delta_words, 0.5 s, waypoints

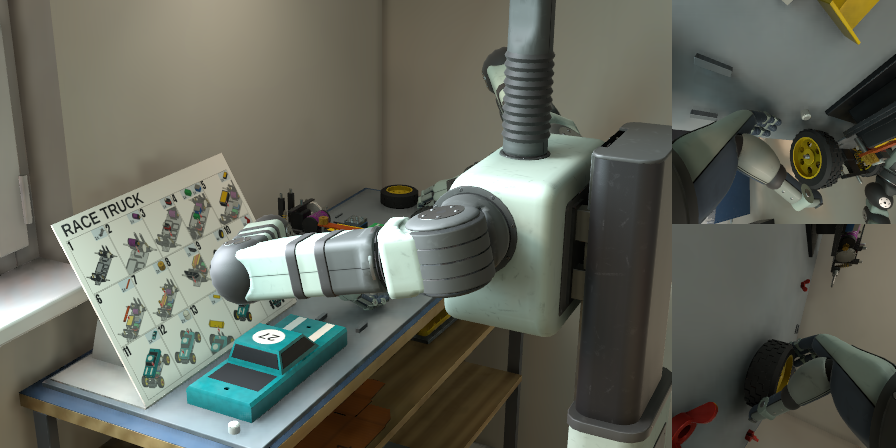R 226 733 2063, -4 71 70, -100 -1 -4, 81, tips 13 -9 104, 18 90 104, 2 87 105, -10 82 102. L 48 696 1654, 67 -8 74, -29 -94 16, 81, tips 13 16 99, 17 -95 101, 4 -96 102, -11 -96 99. Base. Camera 772, 0 35 94, 100 1 0

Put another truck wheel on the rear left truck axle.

R up 43 near 1 tipaway 0 close 11t501532503i498480504m502486500r500497500 L near 1t500500500i500500500m500499500r500500501 B500500500
